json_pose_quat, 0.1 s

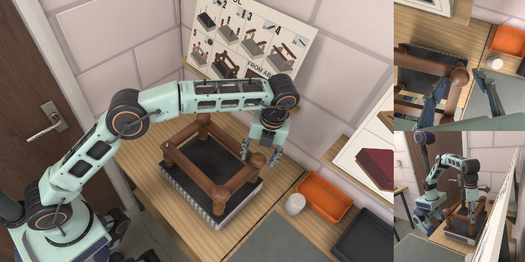R 576 -283 214, -1 1 -100, 50 -87 -1, 74. Base. Camera 130 -486 924, 42 46 -79, 73 -68 -1
{"arm": {"position": [0.576, -0.283, 0.214], "rotation": [0.007, -0.966, -0.257, 0.001], "gripper": 0.074}, "base": [0.000, 0.000, 0.000]}

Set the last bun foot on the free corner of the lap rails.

{"arm": {"position": [0.577, -0.283, 0.232], "rotation": [0.007, -0.965, -0.261, 0.001]}}
